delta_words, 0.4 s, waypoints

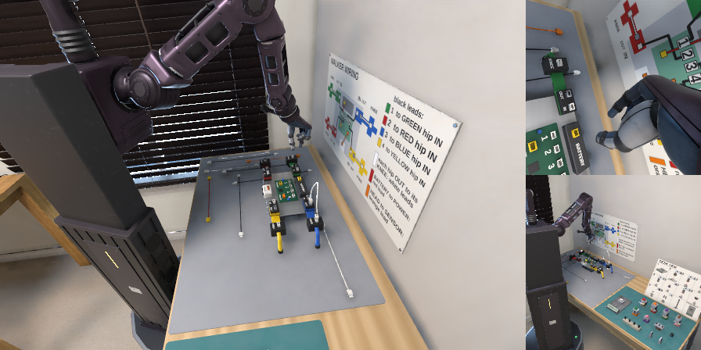R 89 426 731, -4 97 -24, 76 19 62, 13, tips 13 21 105, 13 57 106, 6 36 62, -8 34 56, -18 33 49. Base. Camera 646, -5 60 80, 100 8 0

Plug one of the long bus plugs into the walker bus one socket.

R left 94 down 54 away 11 tipaway 11 ccw 18 tipleft 16t500500500i500500500m500500500r500500500l500500500 B500500500
